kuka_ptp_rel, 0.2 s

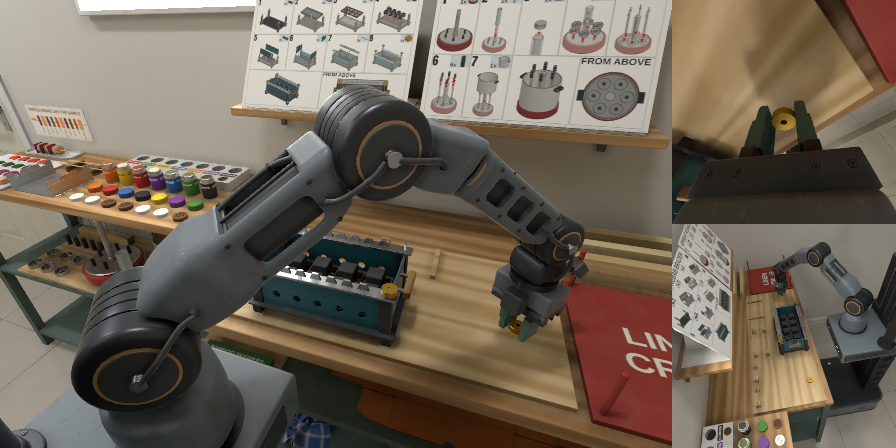R joints 50 49 79 0 52 -13, 414 -416 70, 0 0 -100, -60 -80 0, 27. Torso joints 534. Base. Camera -120 -298 560, 79 32 -52, 36 -93 -3

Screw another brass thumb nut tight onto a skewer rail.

PTP_REL {A1 -2.47, A2 -3.73, A3 4.23, A4 -0.14, A5 -0.75, A6 -4.99}
GRIP(16.3)
